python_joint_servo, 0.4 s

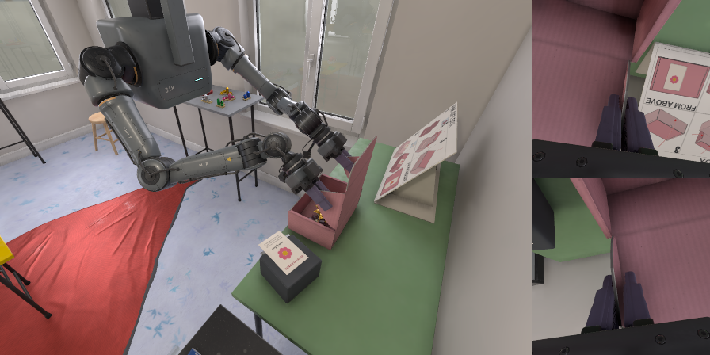R joints 39 11 -41 85 9 -66 35, 722 -91 962, 82 -3 -58, 4 100 0, 12. L joints 44 19 -47 86 -6 -68 58, 718 108 961, 81 6 -58, -7 100 0, 9. Torso joints 396. Base. Camera 871 -564 1420, -47 63 -62, 81 59 -2
right.servo_j([0.678, 0.193, -0.709, 1.477, 0.150, -1.159, 0.614])
right.gripper.move(0.012)
left.servo_j([0.767, 0.329, -0.825, 1.509, -0.113, -1.182, 1.018])
left.gripper.move(0.009)
torso.move(0.396)
base.move(0.000, 0.000, 0.000)

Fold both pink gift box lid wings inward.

right.servo_j([0.681, 0.198, -0.720, 1.478, 0.159, -1.154, 0.615])
right.gripper.move(0.000)
left.gripper.move(0.004)
